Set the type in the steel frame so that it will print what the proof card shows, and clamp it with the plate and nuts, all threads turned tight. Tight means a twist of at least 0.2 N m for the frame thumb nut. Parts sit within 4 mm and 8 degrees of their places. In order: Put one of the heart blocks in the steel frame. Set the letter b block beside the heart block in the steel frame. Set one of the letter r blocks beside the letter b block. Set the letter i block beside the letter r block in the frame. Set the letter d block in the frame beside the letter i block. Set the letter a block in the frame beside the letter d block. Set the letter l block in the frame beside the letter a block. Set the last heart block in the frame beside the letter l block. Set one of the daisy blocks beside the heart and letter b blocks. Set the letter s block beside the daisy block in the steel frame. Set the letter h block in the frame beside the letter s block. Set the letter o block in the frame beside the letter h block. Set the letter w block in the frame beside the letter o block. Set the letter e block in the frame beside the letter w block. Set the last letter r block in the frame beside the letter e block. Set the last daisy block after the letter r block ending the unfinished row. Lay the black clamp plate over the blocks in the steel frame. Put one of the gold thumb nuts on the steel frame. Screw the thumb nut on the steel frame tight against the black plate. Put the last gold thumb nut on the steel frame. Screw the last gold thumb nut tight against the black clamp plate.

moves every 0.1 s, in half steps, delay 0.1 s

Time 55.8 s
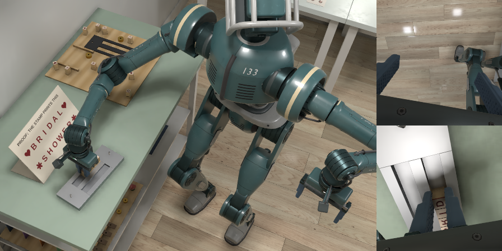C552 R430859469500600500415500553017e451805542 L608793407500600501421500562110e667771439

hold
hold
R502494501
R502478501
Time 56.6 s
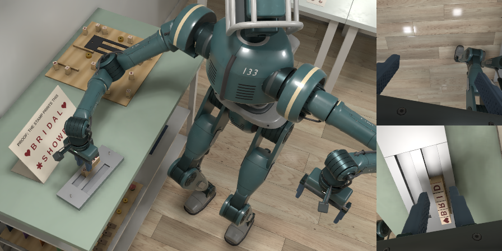C552 R431851473500600499415500553030e449804545 L608793407500600501421500562110e667771439

R535490607503490499500e497500608
R539498618501488498500
R539500618501486498500
R541502619501484498500
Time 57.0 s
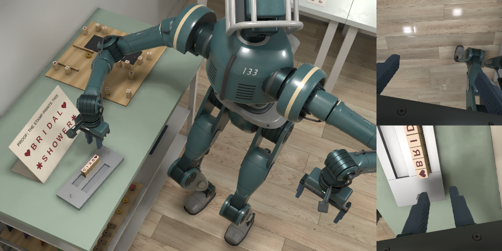C552 R438848496499600499411500546030e448802567 L608793407500600501421500562110e667771439

R541502619501484498500
R539500618501484498500
R539500618501486498500
R539502618501486498500
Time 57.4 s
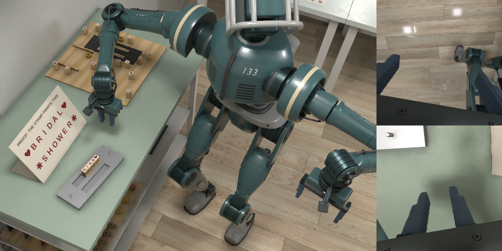C552 R446848521499600499407500536030e450787593 L608793407500600501421500562110e667771439

R540500616501486498500
R540500616501486498500
R539498618501486498500e549346509
R537498617501486498500
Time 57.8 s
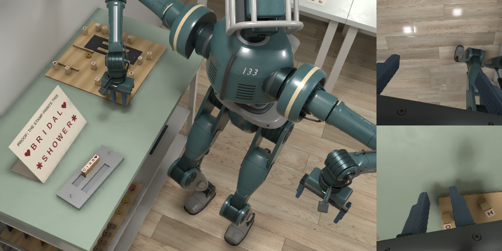C552 R454849546499600500403499526030e456750605 L608793407501600501421500562110e667771439

R537498617501486498500
R538500616501486498500
R536500615500486500500
R536504615500486500500
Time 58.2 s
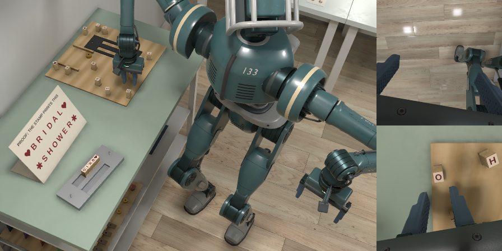C552 R462848571500600500401500515030e467727604 L608793407501600501421500562110e667770439

R536506615500486500500
R535508616500486500500
R536510615500488500500
R537512613501490498500
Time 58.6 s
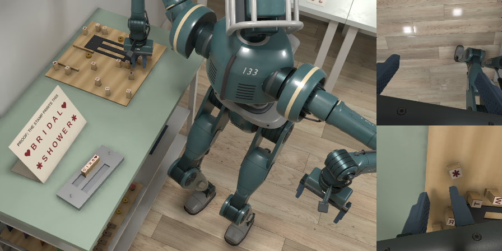C552 R470850596499600499400499504030e475720605 L608793407500600501421500562110e667770439

R536512606501494498500
R527508583
R518506554
R509502527
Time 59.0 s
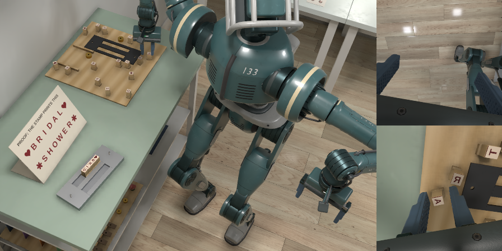C552 R476852616500600499400500500030e479721609 L608793407500600501421500562110e667770439

hold
R500500500502498501500
hold
R500500500500500500500
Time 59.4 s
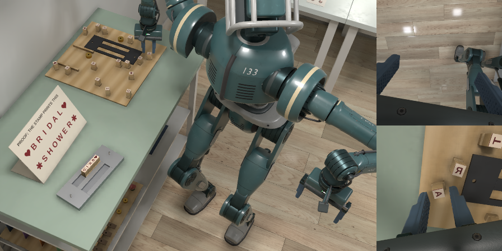C552 R477852617500600500400500499030e480721610 L608793407500600501421500562110e667770439

hold
hold
R502518501
R504534502
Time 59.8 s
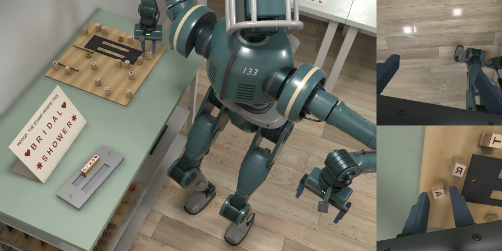C552 R477852618500600500400500500030e480721610 L608793407500600501421500562110e667770439

R502538501
R500530500500500500470
R500516500
hold
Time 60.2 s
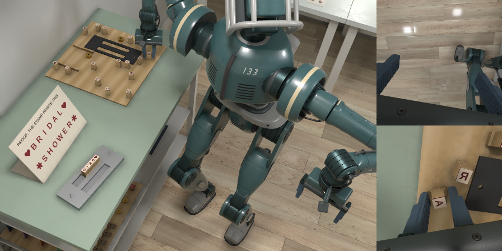C552 R477859618500600500400500499023e482728616 L608793407500600501421500562110e667770439

R500500500
R500498500
R500480500
R499456497
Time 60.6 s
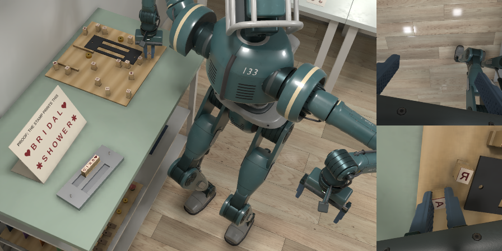C552 R477859618500600500400500499017e482729617 L608793407501600501421500562110e667770439

R495438484
R488434465500502500500
R478452433500504500500
R468474403502506501500
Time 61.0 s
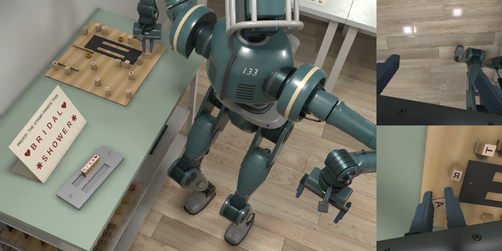C552 R476846613500600500400500501017e479717606 L608793407501600501421500562110e667770439

R463492387501510503500e485490472
R462498384501512503500e480504486
R462500384501512503500e476516495
R462500384501512503500e471526503
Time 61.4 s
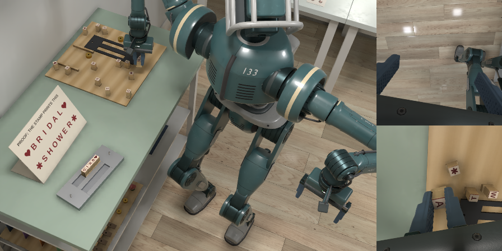C552 R468844589499600502400498508017e475714599 L608793407501600501421500562110e667771439

R460500384500514504500e465538507
R458500383500514504500
R458500383500514504500
R460500384500512504500
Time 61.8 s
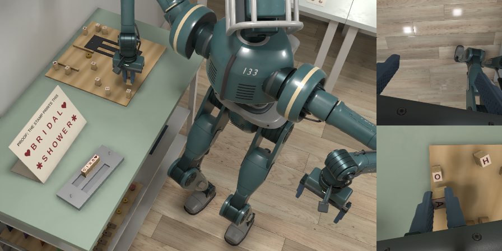C552 R460844564496600503402496519017e467722599 L608793407501600501421500562110e667771439

R461500382500512504500
R461502386500512504500
R466500402500510504500
R472500423500508504500
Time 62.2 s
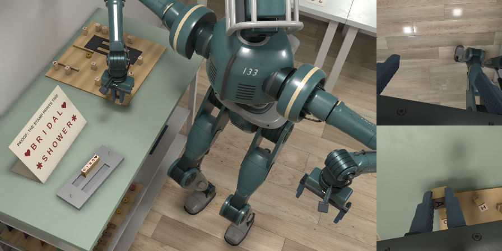C552 R452844539495600504404494528017e455746602 L608793407500600501421500562110e667771439

R474500436500508504500e494680490
R473500430501510503500e497670461
R467500410500510504500e492652418
R465500395500512504500e487620388
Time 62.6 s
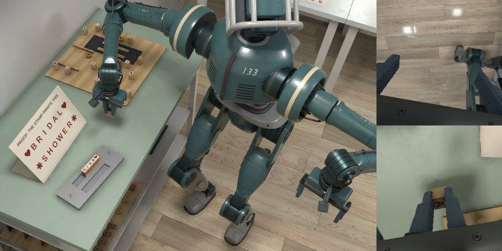C552 R446844524493600504407492535017e452783599 L608793407500600501421500562110e667771439

R464500385500512504500e481576374
R463500383500512504500e477534376
R461500382500514504500e479512377
R457500384500514504500e489506380
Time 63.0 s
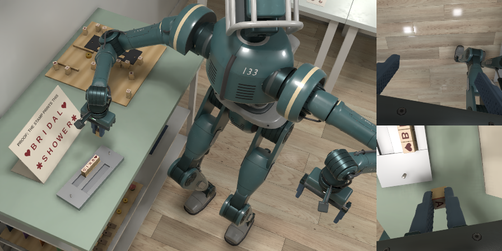C552 R438844499492599506410490543017e448801574 L608793407501600501421500562110e667770439

R458500383497512505500
R459502385497510505500
R463508392498508504500
R469518406
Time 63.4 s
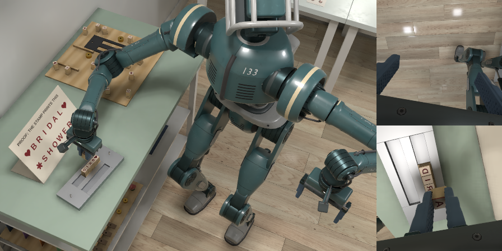C552 R430844474490599507415488551017e448802547 L608793407501600501421500562110e667770439

R480538443499502502500
R491550478
R498546499
R501532503
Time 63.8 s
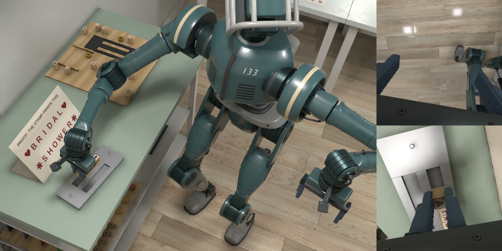C552 R427852464489599508415487552017e451801533 L608793407501600501421500562110e667770439

R499516502
R499506502
hold
hold
R501502503
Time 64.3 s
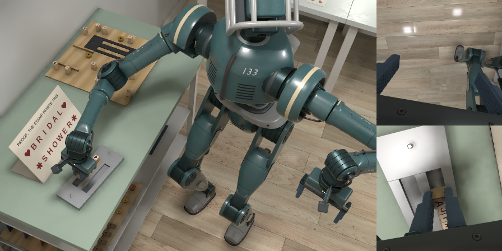C552 R427855464489599507415487552017e452803534 L608793407500600501421500562110e667771439

R503504504
R504508506
R504508506
R501508503
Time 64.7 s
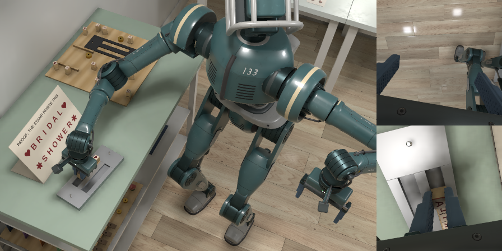C552 R428856465489599507416487552017e452803534 L608793407500600501421500562110e667771439

R500508500
R503506499
R504504497498500499500
R501504498493500492500
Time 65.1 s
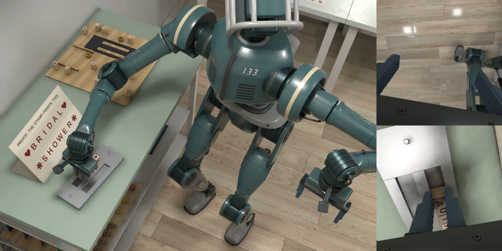C552 R428857465489599507416487552017e452804535 L608793407501600501421500562110e667771439

R499506502490500484500
R500508504490500484500
R500508504492500489500
R501506503
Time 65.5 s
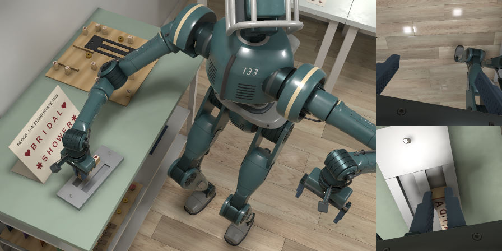C552 R428859466498600501415497552017e451804537 L608793407501600501421500562110e667771439

R502506501
hold
R500504500
hold
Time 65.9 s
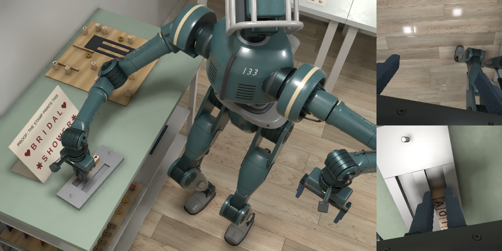C552 R428860466500600500415500552017e451805538 L608793407500600501421500562110e667770439

hold
R500502500500500500513
hold
hold
hold
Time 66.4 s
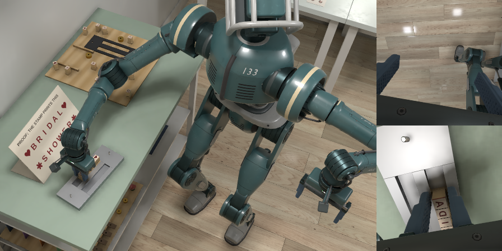C552 R428860466500600500415500552030e452805538 L608793407501600501421500562110e667771439

R500494500
R499476502
R500456509
R500446536502504501500
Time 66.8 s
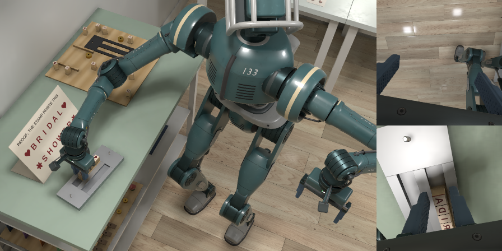C552 R428857466500600500415500552030e451804538 L608793407501600501421500562110e667771439

R496452570504510502500
R496472601502522505500e487504597
R494492623503534508500
R491500632504542511500
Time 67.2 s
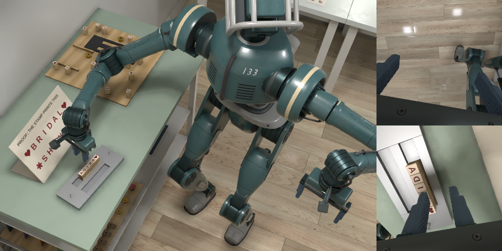C552 R427848483496600501422497562030e448803551 L608793407500600501421500562110e667771439

R492500631503544513500
R495500630503544513500
R494500631501546512500
R491500632500546513500
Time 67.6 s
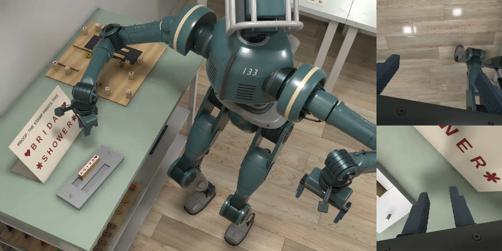C552 R426848511488599505446489584030e448799579 L608793407500600501421500562110e667771439

R491500632499544515500
R492500626497542514500
R494498623497542514500
R493498624497544514500e528328525
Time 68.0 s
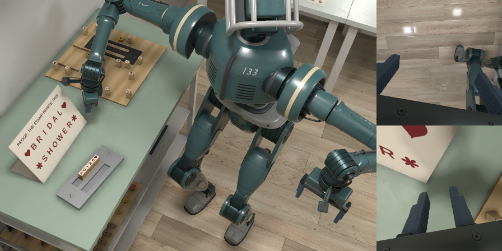C552 R424848539479597508477487597030e452773601 L608793407500600501421500562110e667771439

R492498631495546515500e538358513
R491496632492546516500
R491496632491544518500
R491498630491542518500
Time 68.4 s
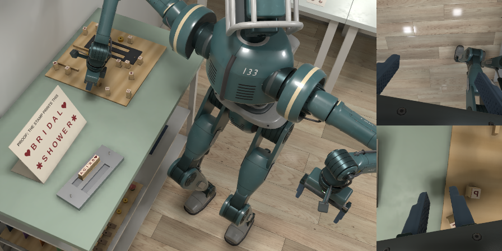C552 R422848566471595513511490599030e459742605 L608793407500600501421500562110e667771439

R492500631492540516500
R492500631493532514500
R493498629495524511500
R496500628e522482509
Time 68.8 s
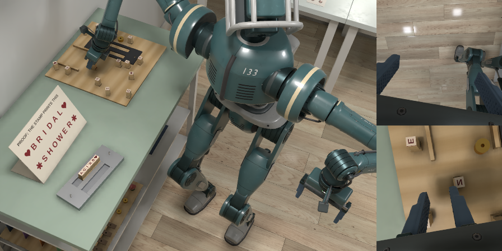C552 R420848594463592515537499593030e468731608 L608793407500600501421500562110e667771439

R495502630e511486501
R495504630502502501500e505498503
R496506628
R496508628500500500500
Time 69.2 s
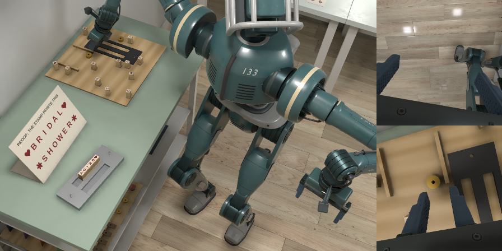C552 R419848622463591517541500591030e471729609 L608793407500600501421500562110e667771439

R494508627
R494508627
R495506621
R495504594e491540513
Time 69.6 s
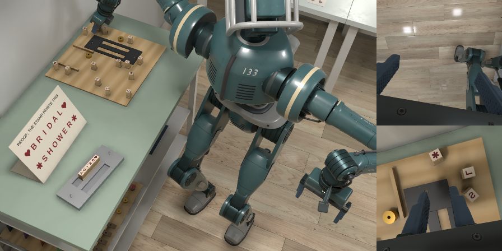C552 R418850649463591516540500592030e469735611 L608793407500600501421500562110e667771439

R497504563e494534512
R499502533
hold
hold
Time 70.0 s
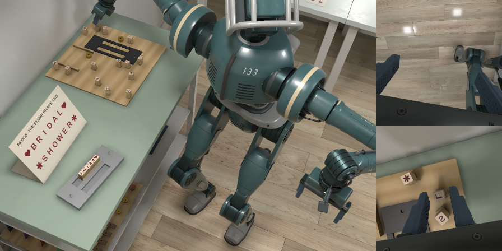C552 R417851661463591516540500592030e467742613 L608793407500600501421500562110e667771439

hold
R493520496496496489500
R489538495492492480500
R492546498493494483500
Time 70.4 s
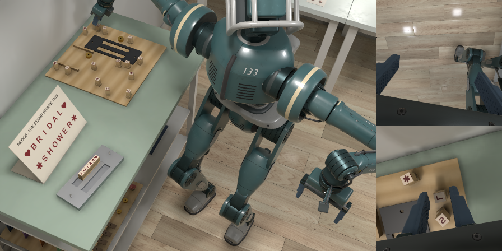C552 R417853660467593514538500592030e464744612 L608793407500600501421500562110e667771439

R492534503498498495470
R496518503
hold
R500500500500500500500
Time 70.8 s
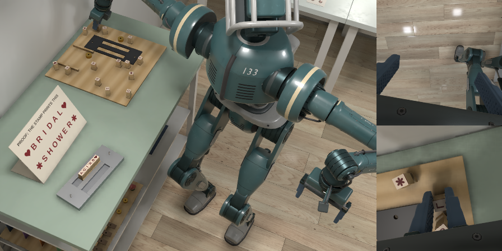C552 R416859661472595511537500593017e459753610 L608793407500600501421500562110e667771439

hold
hold
R498500499e491504491
Re487506487
R498500499
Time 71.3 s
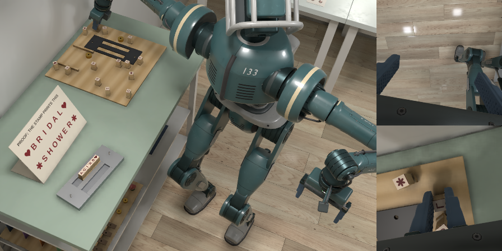C552 R416860661472595511537500593017e459753609 L608793407500600501421500562110e667771439

Re488504487
hold
R500500500e488506487
Re488508487
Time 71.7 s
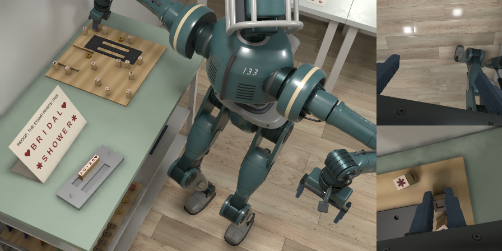C552 R415859661472595511537500593017e456754606 L608793407501600501421500562110e667770439

R498498499e488506485
R498482499
R501460498
R503438486500498500500
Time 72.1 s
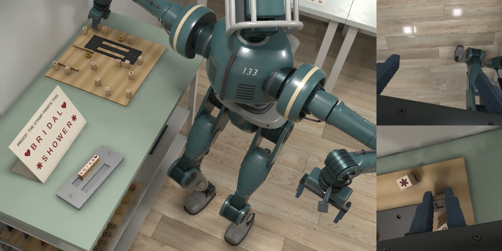C552 R415857661472595511537500593017e454754604 L608793407501600501421500562110e667770439

R505428464
R508446430500494500500
R514474397500488500500
R514492375500482500500
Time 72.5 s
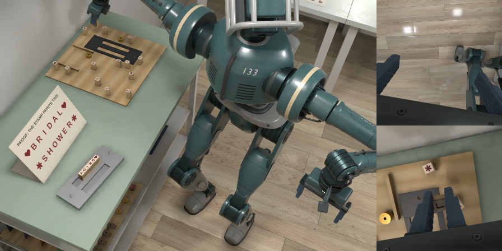C552 R417845650471595511534500594017e455740598 L608793407501600501421500562110e667771439

R514498370500476500500
R515500369501472503500
R517500369501470503500e553456529
R517502369502470501500
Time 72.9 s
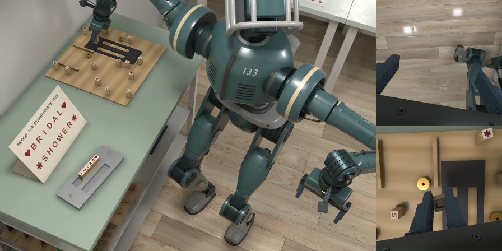C552 R420844622468594507516499599017e461725594 L608793407501600501421500562110e667771439

R517502369500470500500
R516502371500470500500e536508545
R515500373502470501500e517518533
R514502370504470502500e495524518
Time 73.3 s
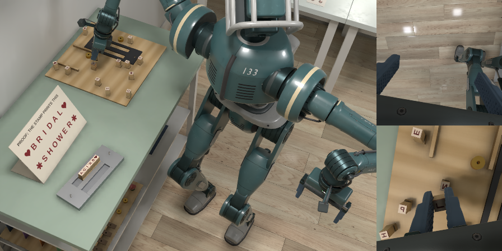C552 R423844594466594500494498600017e471723604 L608793407501600501421500562110e667771439

R511502371504470502500e479528505
R509502368502470501500e468536497
R508500369502470501500e461544494
R508500369502470501500e455556491
